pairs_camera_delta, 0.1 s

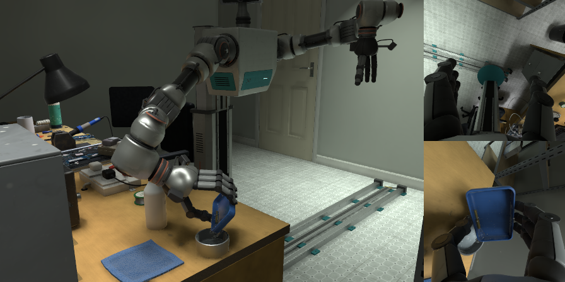R 20 151 808, 83 50 24, 55 -71 -43, 70, tips 0 -47 145, 23 41 147, 0 41 147, -23 41 147. L 548 -223 1246, 1 97 25, -58 21 -79, 126, tips 0 76 145, 23 -74 147, 0 -74 147, -23 -74 147. Camera 445, -2 -97 -25

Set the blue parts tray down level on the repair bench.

R: position x=-4 y=-3 z=+0 rotation rx=+0.7 ry=+1.5 rz=-5.8 grip=-15 thumb thumb_x=+0 thumb_y=+12 thumb_z=-1 index index_x=+0 index_y=-6 index_z=-1 middle middle_x=+0 middle_y=-6 middle_z=-1 ring ring_x=+0 ring_y=-6 ring_z=-1 | L: position x=+0 y=+0 z=+0
